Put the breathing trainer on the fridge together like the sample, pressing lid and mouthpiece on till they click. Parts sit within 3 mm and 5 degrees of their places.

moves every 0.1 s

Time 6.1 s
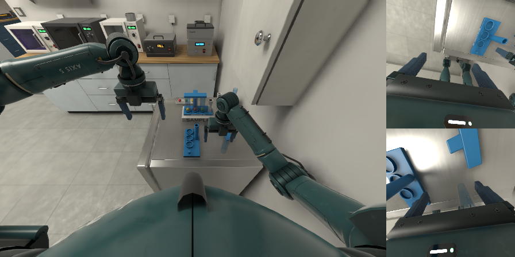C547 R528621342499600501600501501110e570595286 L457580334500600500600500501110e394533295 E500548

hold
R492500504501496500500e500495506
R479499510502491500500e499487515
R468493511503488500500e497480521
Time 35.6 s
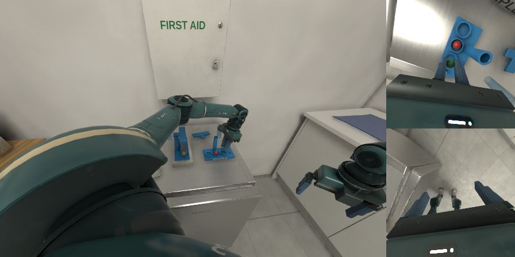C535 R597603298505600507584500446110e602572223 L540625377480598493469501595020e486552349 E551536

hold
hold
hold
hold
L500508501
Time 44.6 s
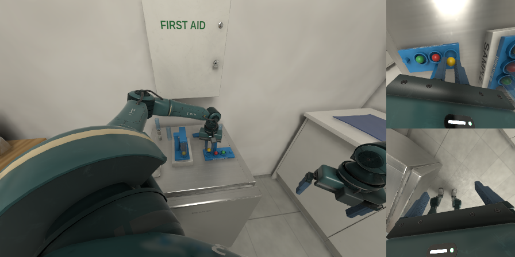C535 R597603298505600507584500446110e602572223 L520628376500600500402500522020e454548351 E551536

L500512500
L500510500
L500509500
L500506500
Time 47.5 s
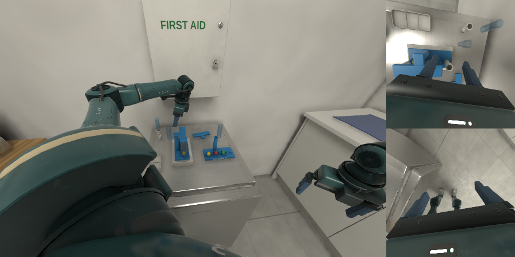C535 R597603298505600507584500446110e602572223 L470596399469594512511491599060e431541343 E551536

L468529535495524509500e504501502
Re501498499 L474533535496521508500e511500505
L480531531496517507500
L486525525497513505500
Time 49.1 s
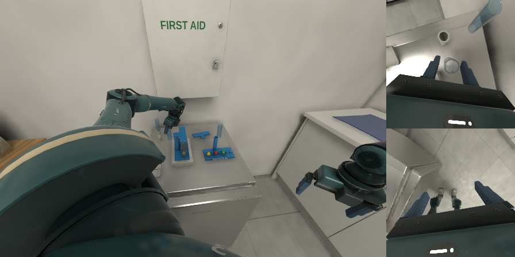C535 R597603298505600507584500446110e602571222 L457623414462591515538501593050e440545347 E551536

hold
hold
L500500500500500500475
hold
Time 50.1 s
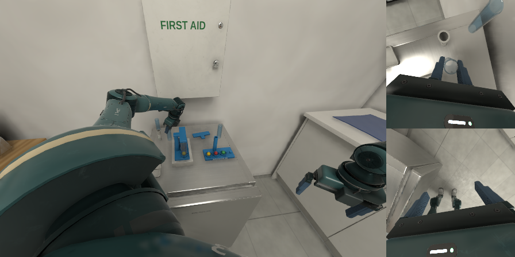C535 R597603298505600507584500446110e602571222 L457623414462591515538500593029e440546347 E551536

hold
hold
hold
L501491500
L505482501500502500500
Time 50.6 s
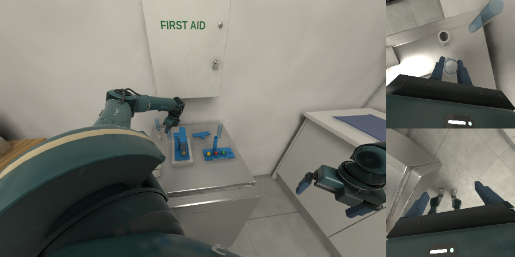C535 R597603298505600507584500446110e602571222 L457622414463592515538500593029e439545347 E551536

L518478501500506500500
L533478501499511499500
L544479501499514499500
L548481501499516499500
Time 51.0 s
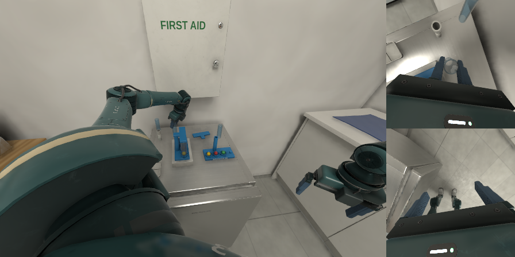C535 R597603298505600507584500446110e602571222 L469612415466592519550500587029e442543348 E551536

L551483500499517499500
L551484498499517499500
Re500500501 L550485492499517499500e519492505
L548487485500517499500
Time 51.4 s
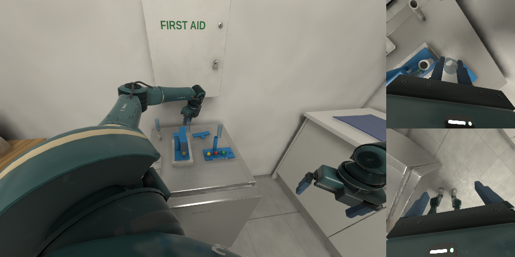C535 R597603298505600507584500446110e602571222 L491606413473593526570501571029e450541351 E551536

L544491475500516499500
L538495467500515500500
L531498460501514500500
L526500456501512500500
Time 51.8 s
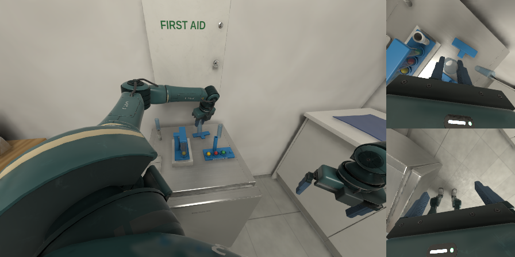C535 R597603298505600507584500446110e602571223 L509603398481592533586499551029e452539351 E551536

L522504454500511500500
L523507454500510500500
L528511459500511501500e516500503
Re499502500 L533514468501511501500e525499504
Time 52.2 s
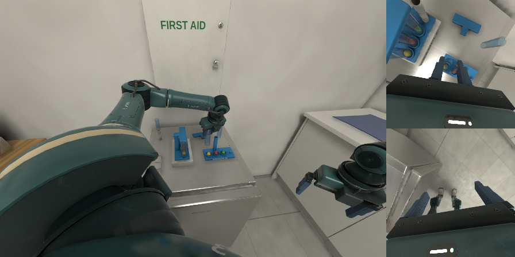C535 R597604298505600507584500446110e602571222 L518606382485592536592500539029e454540351 E551536

L533516483501509501500
L528514497500506500500
L516508503
L506503502
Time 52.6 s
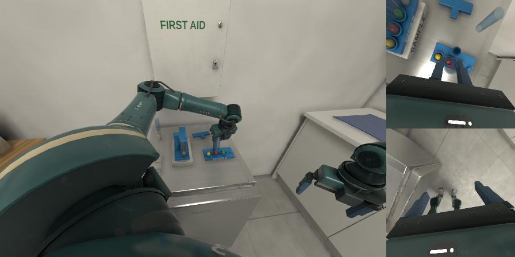C535 R597603298505600507584500446110e602572223 L530611378488592538595500530029e464541352 E551536

hold
hold
L499508500
L499515500
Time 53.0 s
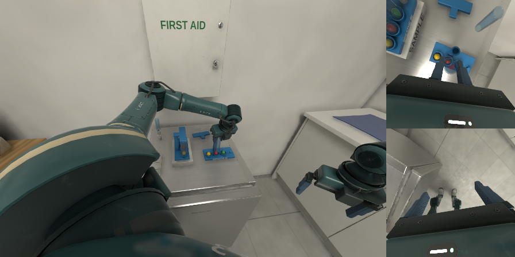C535 R597603298505600507584500446110e602572223 L530612378488592538595500530029e464541352 E551536

L499517500
L500513500
L500511500
L500509500
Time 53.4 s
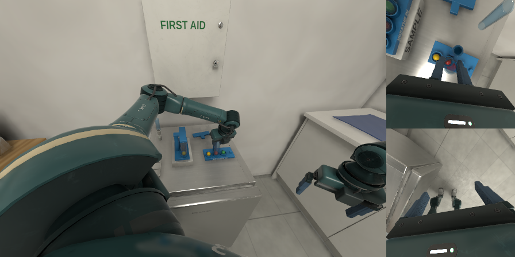C535 R597603298505600507584500446110e602572223 L530618378488592538595500530029e465543352 E551536

L500506500
L500502500
hold
hold
L500502500500500500515
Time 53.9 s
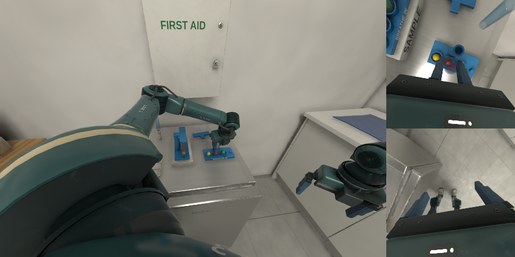C535 R597603298505600507584500446110e602572223 L530619378488592538595500530029e466544353 E551536

L500502500500500500510
hold
hold
hold
hold
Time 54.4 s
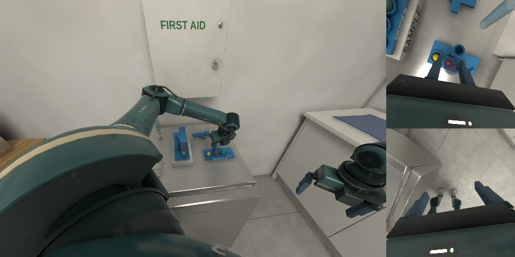C535 R597603298505600507584500446110e602572223 L530619378488592538595500530039e466544352 E551536

L500488500
L500476500
L501469503500502500500
L503470509500504500521
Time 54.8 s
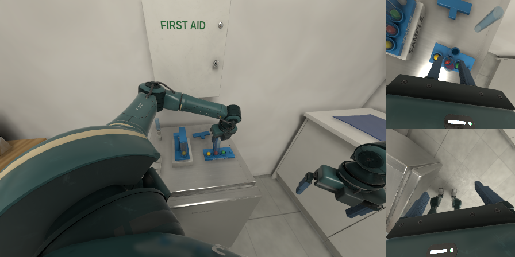C535 R597603298505600507584500446110e602572223 L530610379489592538596500528039e464541352 E551536

L508476525500511500500
L513485540500516500500
L517496548500516500500
L518505550500514500500
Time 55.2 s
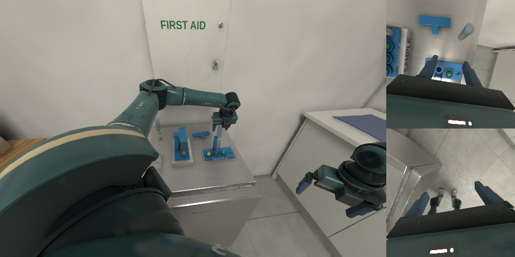C535 R597603298505600507584500446110e602572223 L536605396497592539600500508060e466540352 E551536

L517511551501511500500
L515512550501508500500
L512511544501506500500
L508509535502504500500
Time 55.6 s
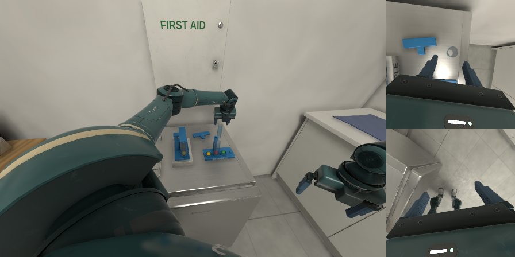C535 R597603298505600507584500446110e602572223 L541609416501592540600500497060e479544352 E551536

L504506519
L502503506
L501500501
hold
L500502501500500500490
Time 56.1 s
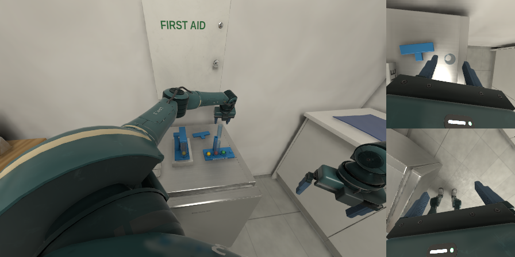C535 R597603298505600507584500446110e602572223 L542610419501591541600500496060e483546351 E551536

L499510502
L499519503
L500524504
L501522504
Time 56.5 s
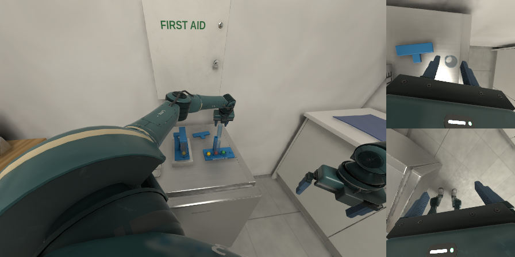C535 R597603298505600507584500446110e602572223 L542617420501591541600500496050e486549350 E551536

L500518504
L500514503
hold
L500503500
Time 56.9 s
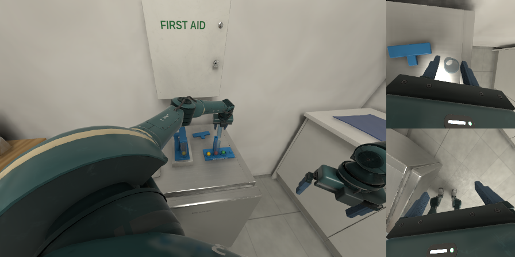C535 R597603298505600507584500446110e602572223 L542623421501591540600500496050e489553349 E551536

L500500500
L499500500500500500475
L500500500
hold
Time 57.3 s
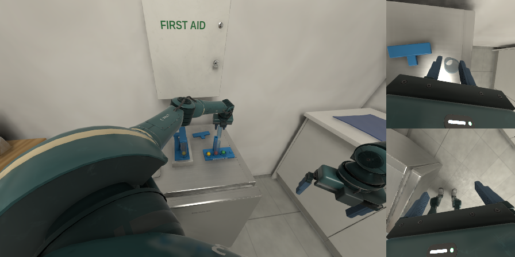C535 R597603298505600507584500446110e602572223 L541623421501591541600500496036e489553349 E551536

hold
hold
hold
L500500500500500500495
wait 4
L500491500
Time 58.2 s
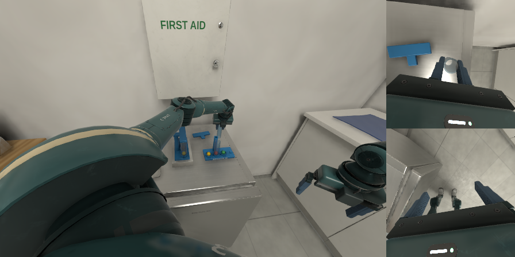C535 R597603298505600507584500446110e602572223 L542622421501591541600500496029e488552349 E551536

L500482500499497500500
L500476497498490499500
L500474492497483499500
L502474481496476499500
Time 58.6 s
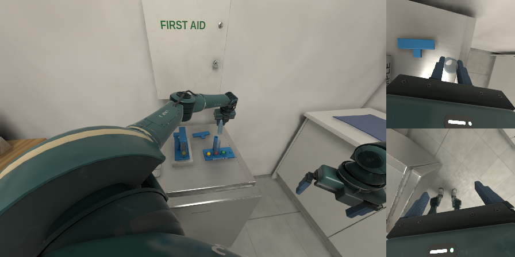C535 R597603298505600507584500446110e602572223 L542611417494593536598499519029e489547349 E551536

L505476470496471499500
L506483459497468500500e504483499
L505489451498468501500
L501496448499468501500
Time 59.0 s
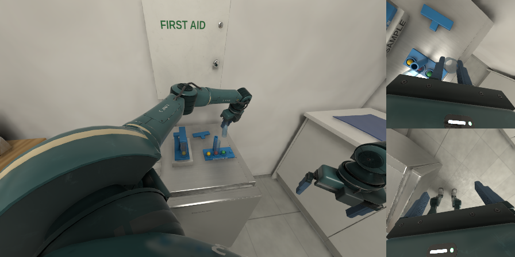C535 R597603298505600507584500446110e602572223 L544605401480594529583500556029e490542349 E551536

L497502449499469501500
L492508454500469502500
L491511460501470503500
L491512469502474503500
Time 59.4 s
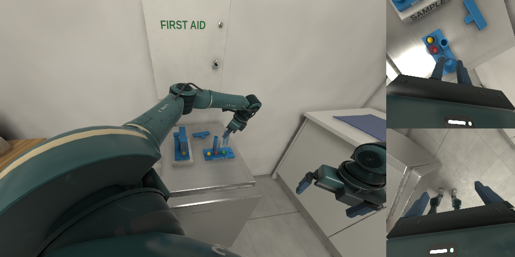C535 R597603298505600507584500446110e602571223 L541609383467592519551500586029e490541349 E551536

L492510478502480503500
L495505488501489502500
hold
hold
hold
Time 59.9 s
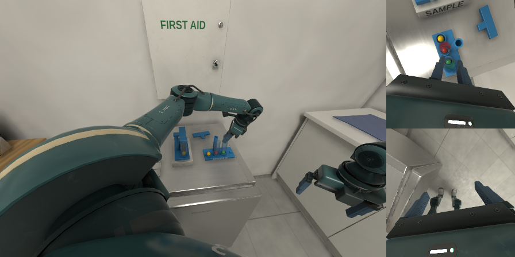C535 R597603298505600507584500446110e602571223 L539610378462591516538500592029e490543349 E551536

L500509500
L500516500
L500516500
L500512500
